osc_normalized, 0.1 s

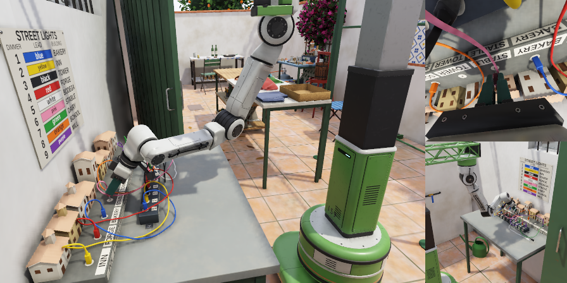R 929 106 74, 58 -7 -81, 12 99 0, 11. Base. Camera 681 929 562, -12 -92 -38, -99 15 -3

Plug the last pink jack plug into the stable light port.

[0.001, 0.000, -0.011, 0.000, 0.000, 0.000, 1.00, 0.000, 0.000, 0.000]
